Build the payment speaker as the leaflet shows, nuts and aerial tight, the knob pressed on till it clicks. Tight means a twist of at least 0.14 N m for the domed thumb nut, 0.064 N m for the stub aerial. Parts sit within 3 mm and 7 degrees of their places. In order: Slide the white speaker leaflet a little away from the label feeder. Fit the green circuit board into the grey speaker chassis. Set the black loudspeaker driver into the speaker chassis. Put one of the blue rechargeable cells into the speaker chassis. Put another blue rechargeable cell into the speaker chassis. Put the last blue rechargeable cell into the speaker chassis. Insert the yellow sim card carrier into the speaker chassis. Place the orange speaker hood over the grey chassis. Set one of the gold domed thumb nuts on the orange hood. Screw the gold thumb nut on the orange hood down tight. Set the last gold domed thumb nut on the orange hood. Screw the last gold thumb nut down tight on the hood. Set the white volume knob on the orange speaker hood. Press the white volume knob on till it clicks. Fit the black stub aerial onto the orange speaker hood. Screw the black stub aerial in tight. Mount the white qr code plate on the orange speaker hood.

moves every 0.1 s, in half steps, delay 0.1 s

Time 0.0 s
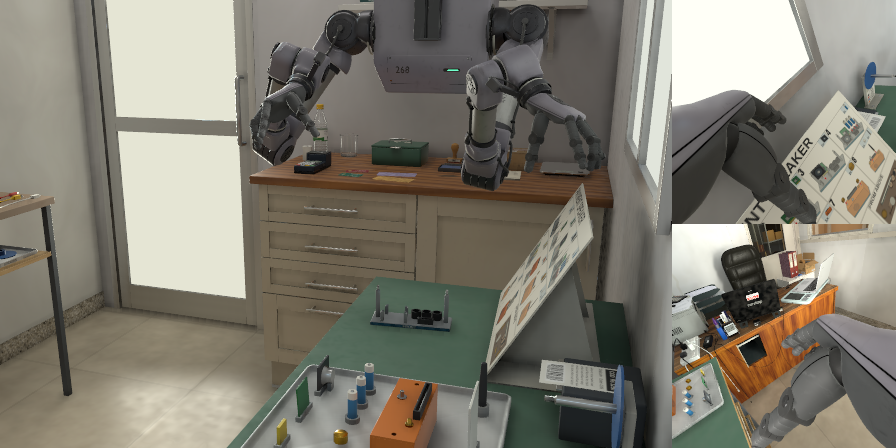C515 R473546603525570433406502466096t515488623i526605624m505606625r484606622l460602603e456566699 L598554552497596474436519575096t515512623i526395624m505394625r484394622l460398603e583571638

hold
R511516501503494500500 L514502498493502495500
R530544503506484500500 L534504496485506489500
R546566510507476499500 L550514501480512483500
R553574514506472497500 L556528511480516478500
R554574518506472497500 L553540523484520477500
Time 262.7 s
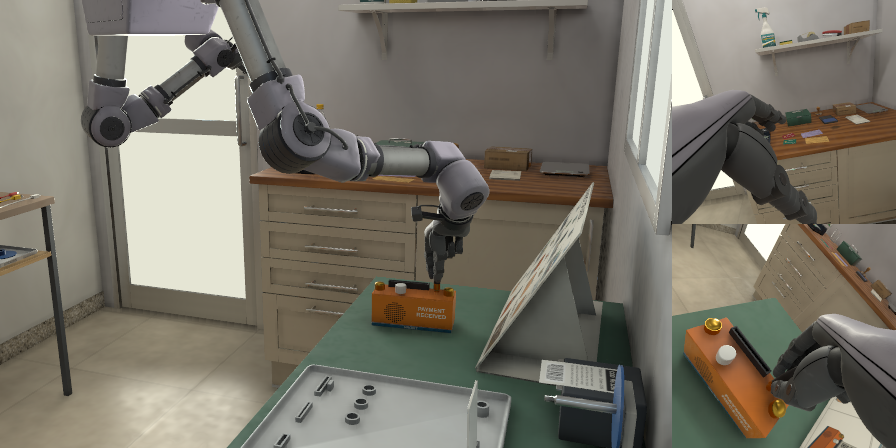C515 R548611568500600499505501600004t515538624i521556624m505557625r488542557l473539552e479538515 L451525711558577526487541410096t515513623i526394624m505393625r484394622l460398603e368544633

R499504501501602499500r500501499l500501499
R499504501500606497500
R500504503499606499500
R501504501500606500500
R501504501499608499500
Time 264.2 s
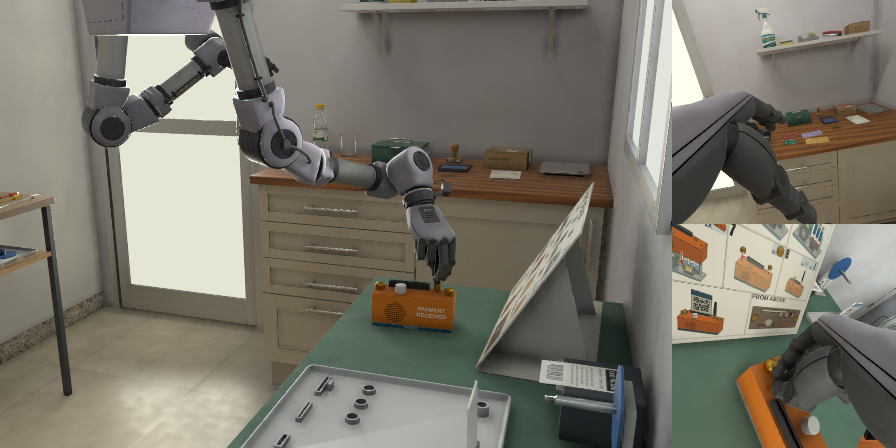C515 R549611569500600500518500402004t515538624i521556624m505557625r488543556l472540551e473542559 L452525711558577527487541410096t515513623i526394624m505393625r484394622l460398603e368544633

R499502496499580501500
R497502497499558501500
R497502497499528501500
hold
hold
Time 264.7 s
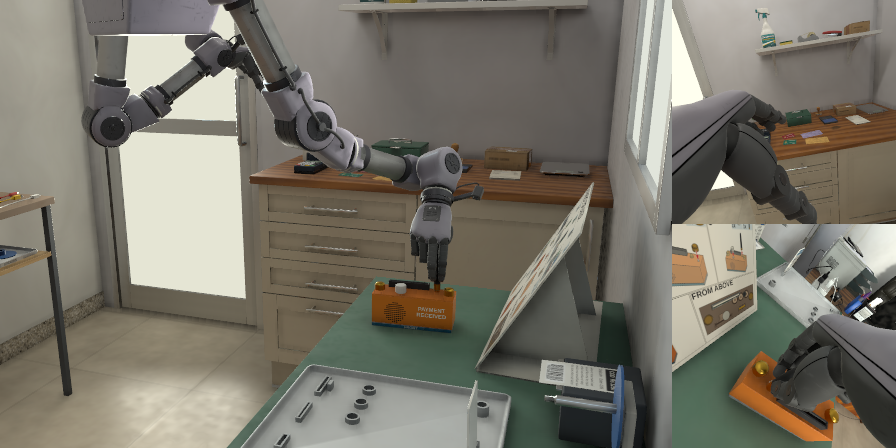C515 R549611568500600500475500403004t515538624i521556624m505557625r488543556l472540551e484537564 L452525711558577527487541410096t515513623i526394624m505393625r484394622l460398603e368544633

hold
R499500499
R499498499t501513495i500495498m500493496
Rt500505499i500498500m500497499
Rt500499500i500501500m500501500
hold
Rm500501500
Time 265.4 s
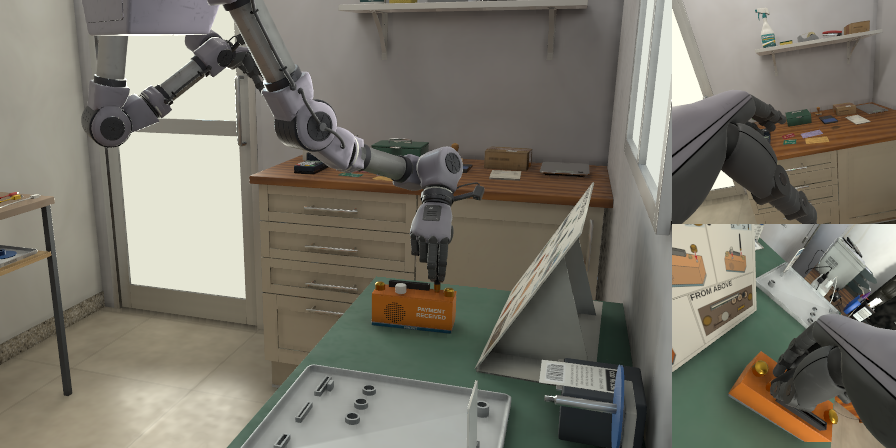C515 R549611568500600500475500403008t515536624i521558625m505559625r488543556l472540551e484537563 L451525711558577527487541410096t515513623i526394624m505393625r484394622l460398603e368544633

Rt500499500i500501500m500501500
Rt500497500i500503500m500503500
Rt500497500i500503500m500504500
Ri500503500m500502500
Rt500498500m500501500r500499503l500499502
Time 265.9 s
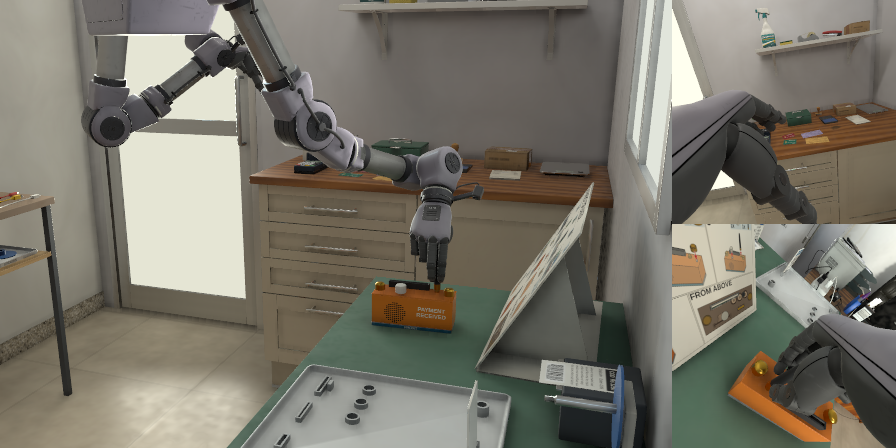C515 R549611568500600500475500403014t515533624i522561625m505562625r488543556l472540551e484537563 L451525711558577527487541410096t515513623i526394624m505393625r484394622l460398603e368544633

R500500500500494500500t500498500r500498506l500498505
R501500501500468500500m500501500r500498506l501498505
R500502503500440500500i500501500r500499506l500499505
R499502501501424499500l500500504
R497500500501414499500r500500503l500500503
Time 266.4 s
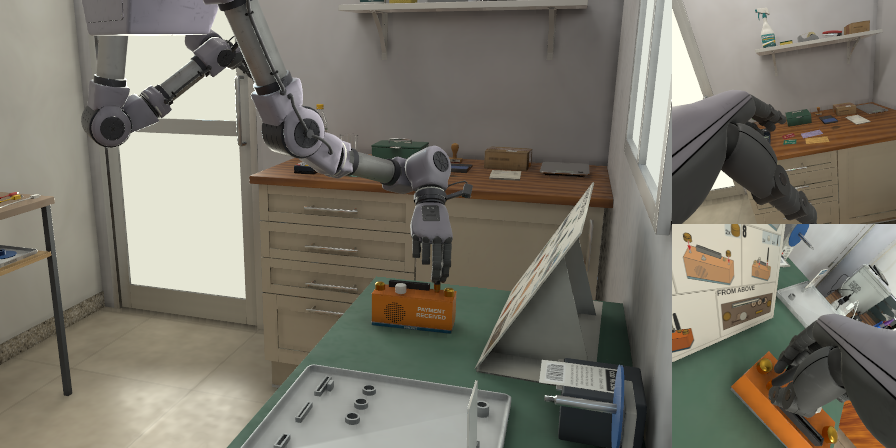C515 R549611568500600500514500401017t515531624i522563625m505563625r489540564l473538558e475541560 L451525711558577527487541410096t515513623i526394624m505393625r484394622l460398603e368544633

R497500500500410500500
R499500501500406500500
R500500500501398499500
R499500499501396499500
R497500500501392499500
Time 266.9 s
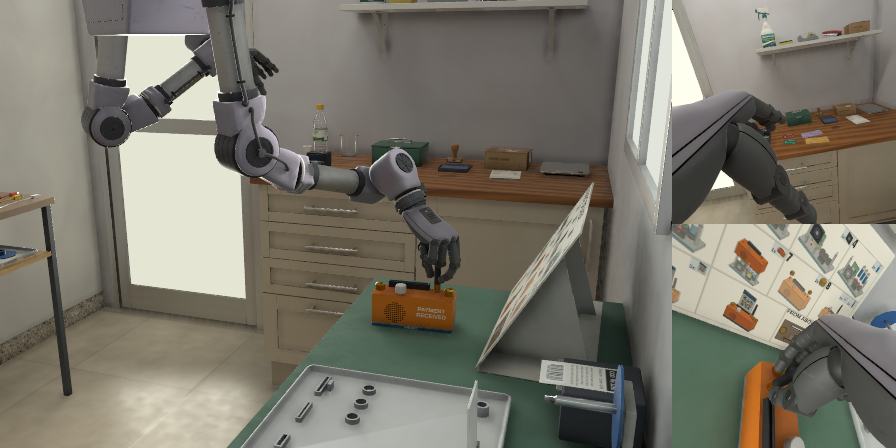C515 R548611569499600500586501450017t515531624i522563625m505563625r489540566l473538559e456546544 L451525711558577526487541410096t515513623i526394624m505393625r484394622l460398603e368544633

R499498499501388499500
R500498497501390499500
R501498499503390497500
R501498499503394500500
R500498497503392500500
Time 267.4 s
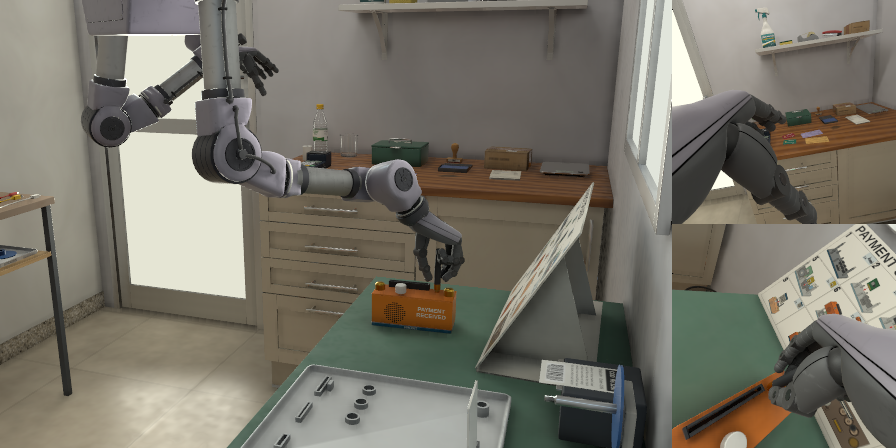C515 R548612568500600499588501548017t515531624i522563625m505563625r489540566l473538559e456544522 L451525711558577526487541410096t515513623i526394624m505393625r484394622l460398603e368544633

R500498497503392500500
R501498499501394501500
R503496500503398503500
R503496500503402503500
R501496499503404503500
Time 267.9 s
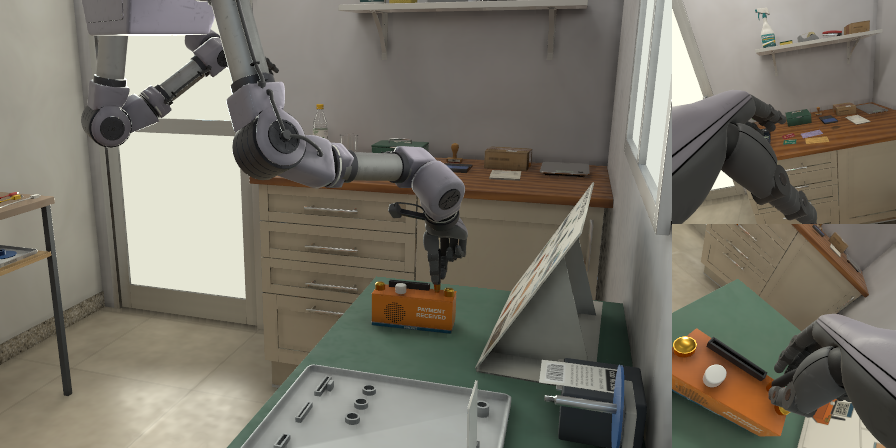C515 R548612568501600499510501599017t515531624i522563625m505563625r489540566l473538559e477538514 L451525711558577527487541410096t515513623i526394624m505393625r484394622l460398603e368544633

R501496499503408503500
R503496500501414501500
R501498501500424503500i500501500m500499500
R500498500500450503500t500503500i500498500m500496500
Rt500504500m500495500
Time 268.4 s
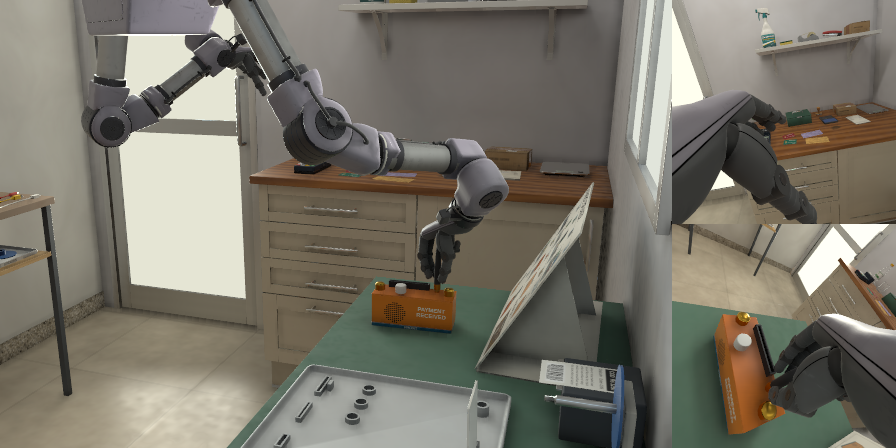C515 R548611568501600501443500582016t515531624i522563625m505562625r489540566l473538559e493535528 L452525712558577527487541410096t515513623i526394624m505393625r484394622l460398603e368544633

R499500499m500495500
Rt500503500i500497500m500495500
Rt500499500i500497501m500495500
Rm500495500
Ri500496500m500500499
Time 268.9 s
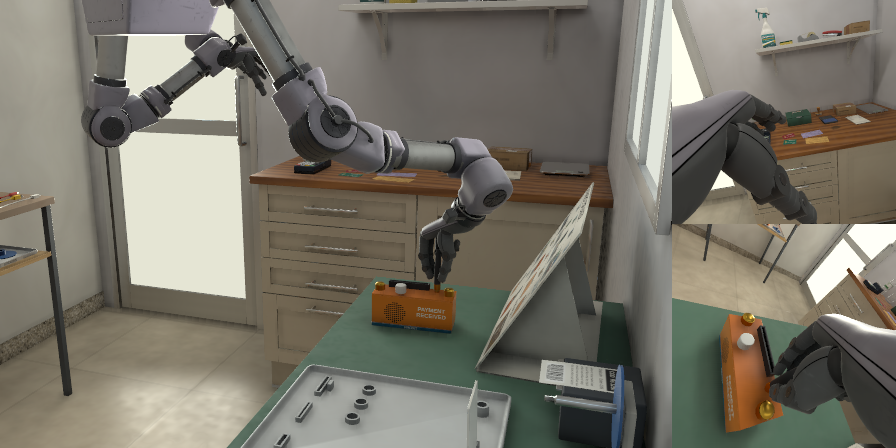C515 R548611568500600500442500581009t515533624i521559626m505555626r489540566l473538559e493535529 L451525711558577527487541410096t515513623i526394624m505393625r484394622l460398603e368544633

Ri499494500
Rm500501500
Rt500502500i500499499m500499500
Rt501509498i500496498m500496499r500500499l500500499
Rt501514496i500494497m500494497r500500497l500500497
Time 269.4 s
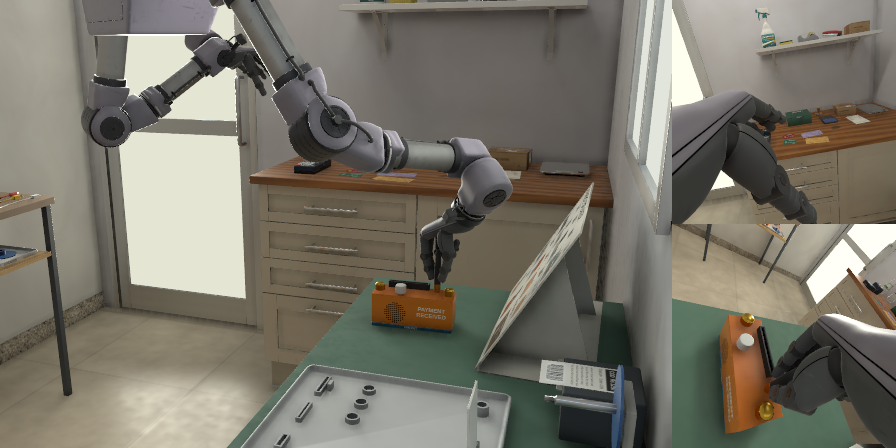C515 R548611568500600500442500581007t515534624i521556625m505555625r489540566l473538559e493535529 L451525711558577527487541410096t515513623i526394624m505393625r484394622l460398603e368544633

Ri499493497m500494497
Rt501513496i499492497m500493497r500500497l500500498
R500502500r500500497l500500498
R499504499l500500498
R497504500500524500500t501514495r500500497l500500498
R497504500500556500500t502516495i499491497m500493497l500501498
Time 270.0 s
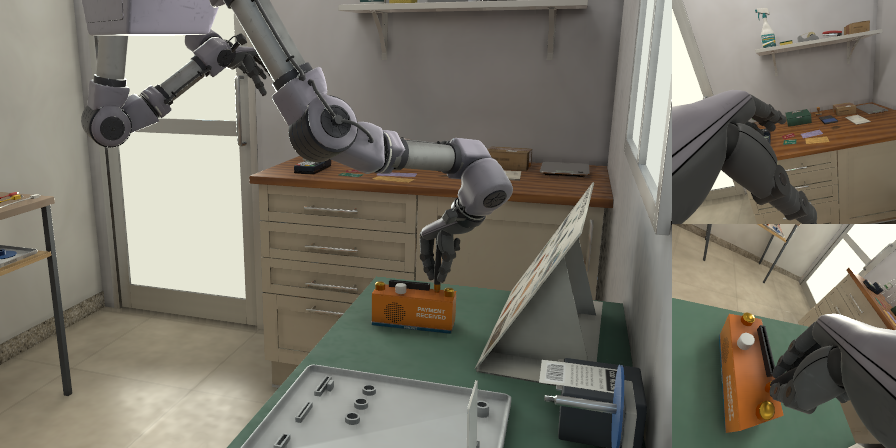C515 R548611568500600500447500585005t515535624i521555625m505554625r489540560l473538555e492536527 L452525711558577527487541410096t515513623i526394624m505393625r484394622l460398603e368544633

R497504500500576500500t502518493i499490496m500492496r500501497l500501498
R497504500500584500500t502519493l500501498
R497504500500590500500r500501498l500501498
R496504501500596500500r500501499
R496506501500600500500
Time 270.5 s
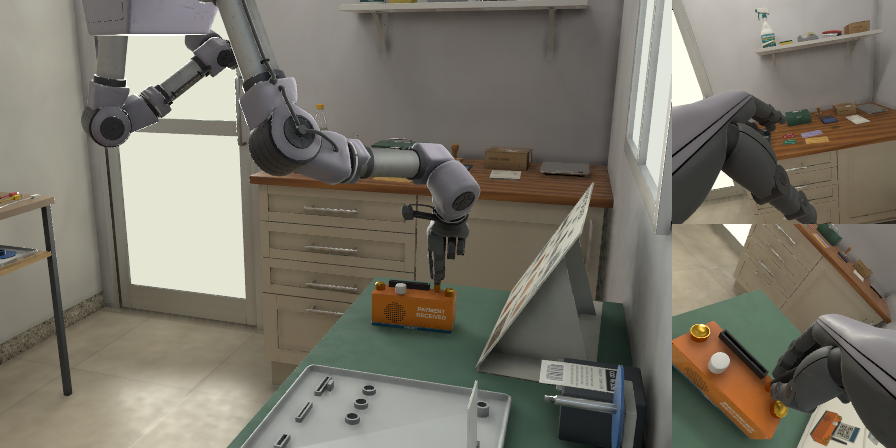C515 R548611568500600499523501597004t515535624i521555625m505554625r488542557l472539552e475539513 L452525711558577526487541410096t515513623i526394624m505393625r484394622l460398603e368544633

R496506501501606499500
R497504503501604499500
R497504503500604500500
R497504503500602500500
R497504503499602499500
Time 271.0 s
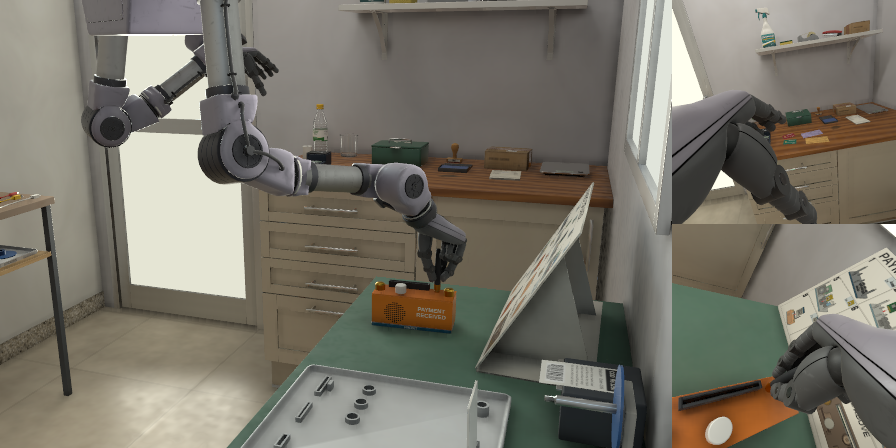C515 R548611568500600500593500537004t514535624i521555625m505554625r488542556l472539551e455545524 L452525711558577527487541410096t515513623i526394624m505393625r484394622l460398603e368544633

R498504504497608500500
R498504504500610500500
R498504504500612500500
R499504501500610500500
R500504503499606501500t504518493m500490495r500501499l500501499
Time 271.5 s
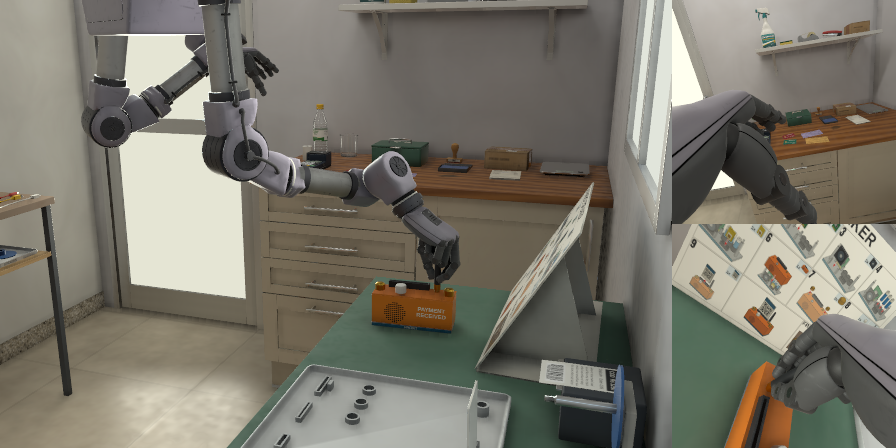C515 R549611568500600501580500440004t514536624i521555625m505555625r488542556l472539551e457546546 L452525711558577527487541410096t515513623i526394624m505393625r484394622l460398603e368544633

R499504501499602501500
R500504503499600501500
R499504501499592501500
R499504501499588501500
R499502501500582500500
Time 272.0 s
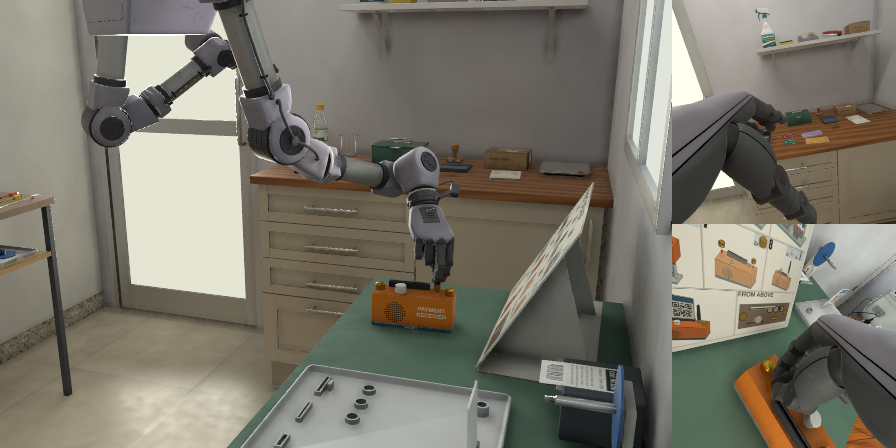C515 R549612568500600500504500400004t515536624i521555625m505555625r488543555l472540550e477540560 L451525711558577527487541410096t515513623i526394624m505393625r484394622l460398603e368544633

R499502501500562500500
R499502501499532501500
hold
R499502501501502501500
hold
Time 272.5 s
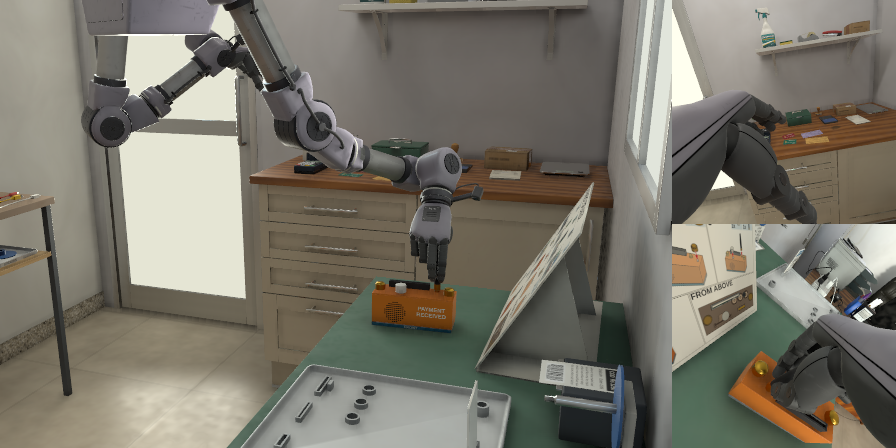C515 R549612568500600499476499403004t515536624i521555625m505555625r488543555l472540550e484537563 L451525711558577527487541410096t515513623i526394624m505393625r484394622l460398603e368544633

hold
hold
hold
hold
hold
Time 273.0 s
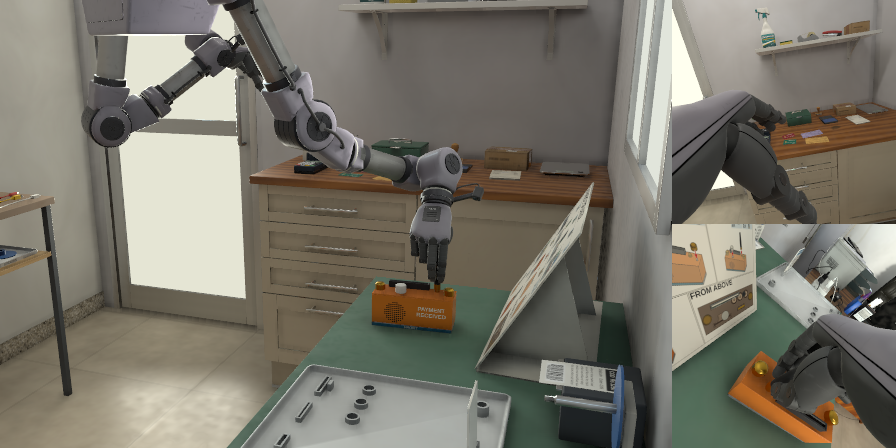C515 R549612568500600500476500403004t515536624i521555625m505555625r488543555l472540550e484537563 L452525711558577527487541410096t515513623i526394624m505393625r484394622l460398603e368544633

R500500503
R501498501t503514495i499493497m500492496
Rt501505499i500498499m500497499
Rt500499500i500501500m500501500
hold
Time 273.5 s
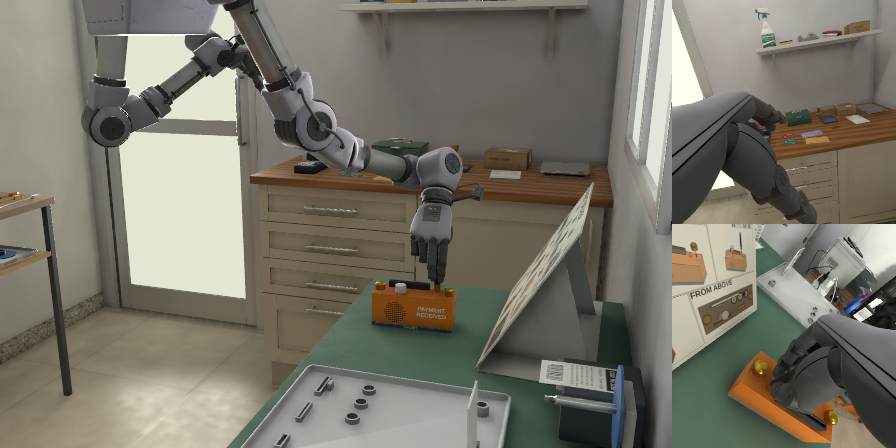C515 R549611568500600500476500403006t515535624i521556625m505556625r488543555l472540550e484537563 L451525711558577527487541410096t515513623i526394624m505393625r484394622l460398603e368544633

Rt500499500m500501500
Ri500500499
Rt500497500i500502500m500503500
Rt500496500i500504500m500505500
Rt500498500i500504500m500504499
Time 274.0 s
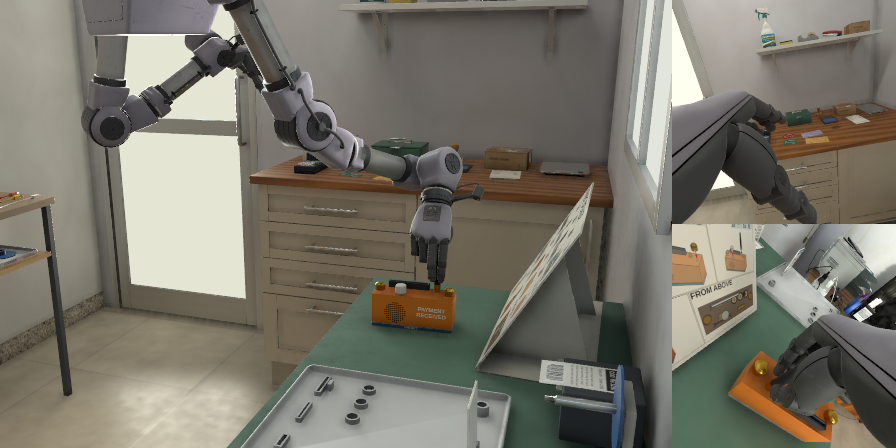C515 R549611568500600500476500403013t515532624i522559625m505560625r488543555l472540550e484537563 L451525711558577527487541410096t515513623i526394624m505393625r484394622l460398603e368544633

Rr500500501
R500500500500496500500i500502500m500502500r500498505l500499504
R500500500500470500500r500499505l500499505
R499502501500440500500t500499500i500501500r500499505
R496502501500422500500r500499505l500499504
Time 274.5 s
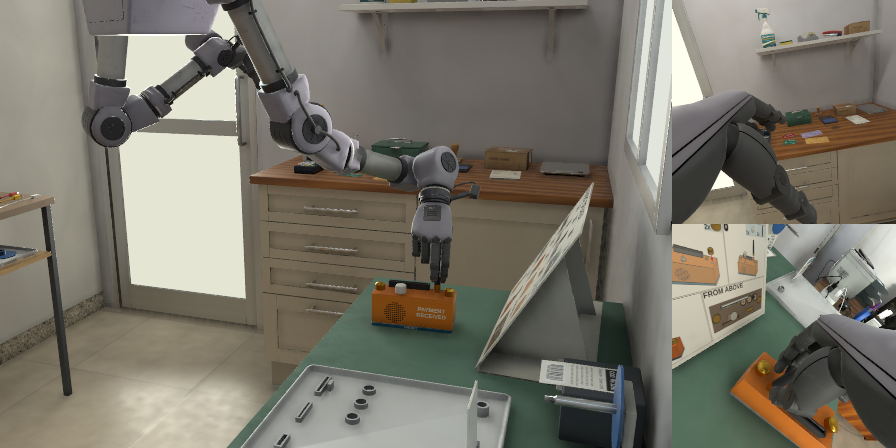C515 R549611568500600500498500400017t515531624i522563625m505563625r488542561l473539555e479540561 L452525711558577527487541410096t515513623i526394624m505393625r484394622l460398603e368544633

R499500501501416499500r500499505l500499504
R500500500501410499500r500499504l500499503
R499500501500404500500l500499502
R497500500501398499500
R497500500501392499500
